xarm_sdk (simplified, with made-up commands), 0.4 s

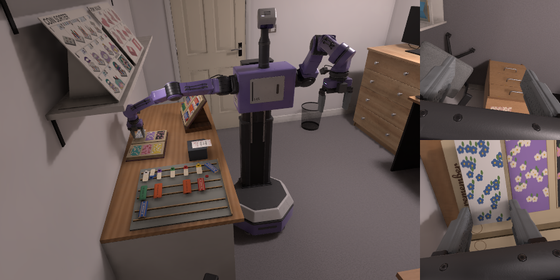R -34 -812 62, -25 1 -97, 5 100 0, 53. L 587 139 411, 0 0 -100, 0 100 0, 94. Base. Camera 1535 -436 884, -86 5 -51, 10 99 -8
right.set_servo_cartesian([-34.0, -811.9, 62.0, 179.9, -14.5, 177.3])
right.set_gripper_position(483)
left.set_servo_cartesian([586.5, 138.9, 411.3, -180.0, 0.1, -180.0])
left.set_gripper_position(850)
base.move(0.0, 0.0, 0.0)

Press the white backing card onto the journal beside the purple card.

right.set_servo_cartesian([-32.9, -814.0, 43.7, 180.0, -14.5, 177.3])
right.set_gripper_position(456)
left.set_servo_cartesian([588.3, 138.7, 410.2, -180.0, 0.0, -180.0])
base.move(0.2, 0.0, 0.0)
